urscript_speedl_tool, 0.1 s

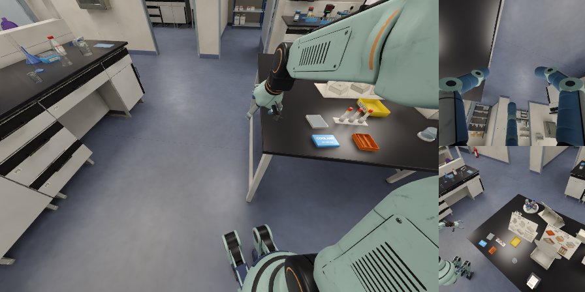R 156 354 489, -5 87 49, -96 -18 22, 87, tips 0 -51 147, 45 26 147, -44 26 146. Base. Head -17 50. Camera 553, 0 77 64, 100 0 0

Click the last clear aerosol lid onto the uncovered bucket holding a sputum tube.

speedl(in_tool([0.000, 0.000, 0.000, 0.00, 0.00, 0.00]), a=5)
rq_move(98)
set_thumb([0.000, 0.000, 0.000])
set_index([0.000, 0.000, 0.000])
set_middle([0.000, 0.000, 0.000])
set_base([0.071, -0.111, -0.17])
set_head([0.00, 0.00])
